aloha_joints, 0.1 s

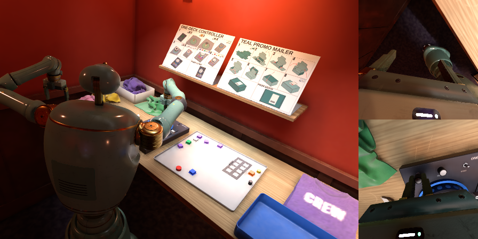R joints 108 18 -97 46 -117 108 26, 673 -197 74, 0 0 -100, -53 -85 0, 18. L joints 169 83 -129 122 164 -140 93, 366 399 199, 0 1 -100, 0 -100 -1, 110. Torso joints 230. Base. Camera -717 -453 826, 87 10 -49, 18 -98 11
[2.951, 1.448, -2.260, 2.126, 2.863, -2.442, 1.632, 1.00, 1.887, 0.309, -1.699, 0.809, -2.040, 1.889, 0.451, 0.16, 0.230, 0.000, 0.000, 0.000]

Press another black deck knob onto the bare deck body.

[2.949, 1.446, -2.260, 2.126, 2.862, -2.440, 1.630, 1.00, 1.869, 0.313, -1.696, 0.815, -2.042, 1.869, 0.463, 0.00, 0.230, 0.000, 0.000, 0.000]
